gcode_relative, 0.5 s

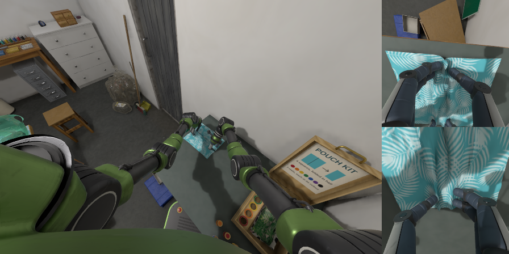R 578 -55 18, 1 0 -100, 82 -57 1, 28, tips 0 -23 146, 12 23 147, -12 21 147. L 685 104 19, -1 1 -100, 82 -57 -2, 20, tips 0 15 146, 12 -15 147, -12 -28 149. Base. Camera 102 16 906, 56 12 -82, 22 -98 0

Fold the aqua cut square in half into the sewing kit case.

T1 G91 G1 X0.0 Y0.0 Z0.0 A0.0 B0.0 C0.0 S3.2
T2 G91 G1 X0.0 Y0.0 Z0.0 A0.0 B0.0 C0.0 S5.0
